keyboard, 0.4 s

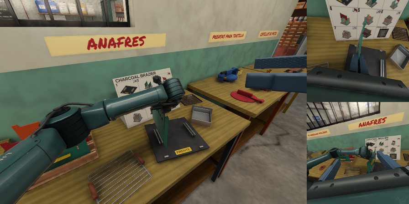R 184 63 210, -75 21 63, 64 -1 77, 110. L 25 323 482, -17 75 64, 96 0 26, 3. Base. Camera 547, 0 52 86, 100 0 0

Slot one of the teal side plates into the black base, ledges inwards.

L> d5 f27 q1 x3
